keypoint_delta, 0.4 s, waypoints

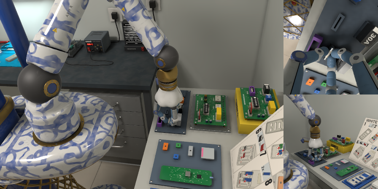R 35 613 661, 1 100 0, 98 0 -21, 5, tips 0 -13 146, 5 6 146, -8 6 145. Base. Camera 629, -7 59 80, 99 11 0

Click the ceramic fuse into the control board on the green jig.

R500489500505499499495499501t500504498i495494496m504496497 B500500500
